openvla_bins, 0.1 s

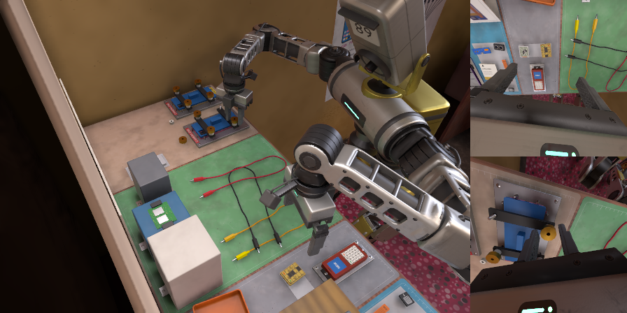R -2 -129 1158, 0 70 72, 86 37 -36, 36. L 130 134 677, 1 70 71, -28 -68 67, 110. Base. Camera 794, -1 -70 -71

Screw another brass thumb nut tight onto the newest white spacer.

128 128 128 128 157 157 1 128 128 128 128 128 128 255 128 128 128
